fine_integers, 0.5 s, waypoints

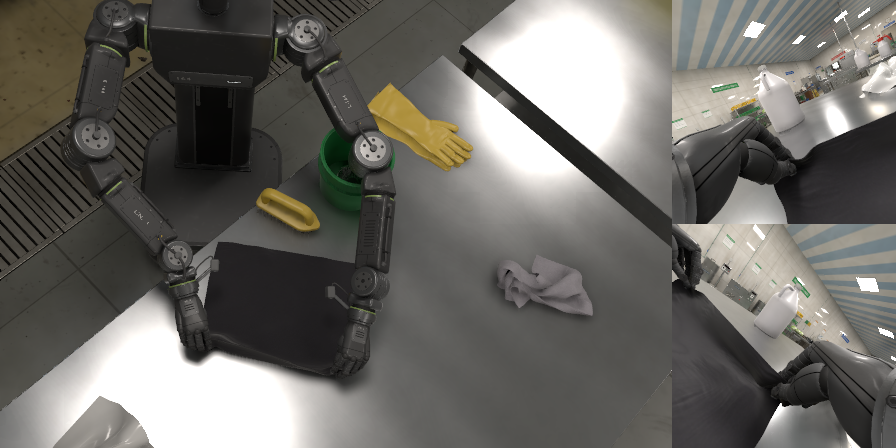R 733 22 53, 44 22 -87, 85 22 48, 0, tips 13 35 105, 19 44 106, 3 40 106, -11 38 103, -23 40 92. L 784 305 56, 48 -32 -82, -86 -2 -50, 0, tips 13 -34 105, 18 -40 105, 4 -44 107, -10 -38 103, -24 -40 92. Camera 1313 61 1811, -45 13 -89, 1 99 13
73253,2179,5312,17084,22658,6723,0,1349,3497,10512,1887,4438,10621,282,4046,10560,-1051,3849,10257,-2277,4000,9194,78430,30451,5640,-19525,20978,-8793,0,1257,-3442,10459,1766,-4023,10475,359,-4432,10667,-1045,-3834,10260,-2364,-3988,9219

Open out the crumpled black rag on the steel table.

63837,3393,14586,19374,22158,4927,17,1871,7514,7863,1465,1875,9257,481,2888,9841,-1050,3872,10255,-2272,4031,9189,66700,32340,14569,-19813,24478,-4524,0,1870,-7349,7838,1534,-1987,9331,435,-2953,9803,-1040,-3808,10248,-2350,-4061,9213
